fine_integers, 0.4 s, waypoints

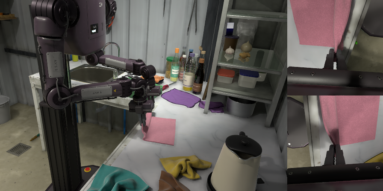R 366 0 82, 15 0 -99, 99 1 15, 3. L 364 200 81, 16 0 -99, -99 -1 -16, 6. Camera 589 -929 676, -22 88 -42, 96 26 5
36550,-40,8209,21276,21543,1647,273,36396,19990,8122,-21511,21282,-1692,609

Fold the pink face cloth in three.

35683,-3,7381,21313,21591,1600,0,35565,20013,7359,-21517,21275,-1702,751
